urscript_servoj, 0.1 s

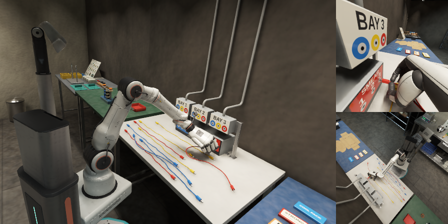R joints 19 21 106 -88 55 136, 636 -373 49, 45 -29 -84, -33 -93 15, 0, tips 25 55 154, 26 77 156, 9 62 99, -14 58 88, -31 57 80. Torso joints 372. Base. Camera -457 -654 686, 81 47 -35, 52 -85 9
servoj([0.3339, 0.3715, 1.8520, -1.5299, 0.9565, 2.3673])
rq_move(255)
set_thumb([0.025, 0.055, 0.154])
set_index([0.026, 0.077, 0.156])
set_middle([0.009, 0.062, 0.099])
set_ring([-0.014, 0.058, 0.088])
set_little([-0.031, 0.057, 0.080])
set_torso([0.372])
set_base([0.000, 0.000, 0.0000])

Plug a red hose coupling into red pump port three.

servoj([0.3344, 0.3710, 1.8523, -1.5315, 0.9550, 2.3688])
set_thumb([0.025, 0.057, 0.152])
set_index([0.027, 0.073, 0.155])
set_middle([0.009, 0.062, 0.100])
set_ring([-0.014, 0.059, 0.087])
set_little([-0.030, 0.057, 0.080])
set_base([0.000, 0.000, -0.0001])
